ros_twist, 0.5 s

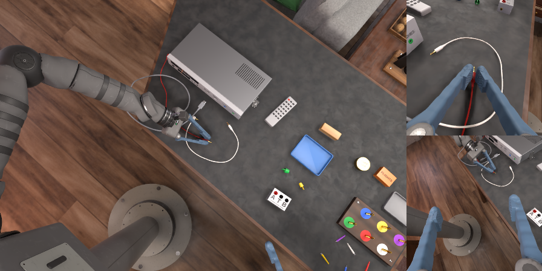R 353 -258 333, 22 72 -66, 92 -38 -11, 124. L 555 25 30, 25 -80 -54, -95 -30 0, 5. Camera 427 -65 947, 14 11 -98, 65 -76 1

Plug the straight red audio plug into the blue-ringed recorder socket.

right_twist: {linear: {x: 0.000, y: 0.000, z: 0.000}, angular: {x: 0.00, y: 0.00, z: 0.00}}
right_gripper: {position: 0.124}
left_twist: {linear: {x: 0.046, y: 0.012, z: 0.011}, angular: {x: 0.01, y: 0.01, z: 0.64}}
left_gripper: {position: 0.000}
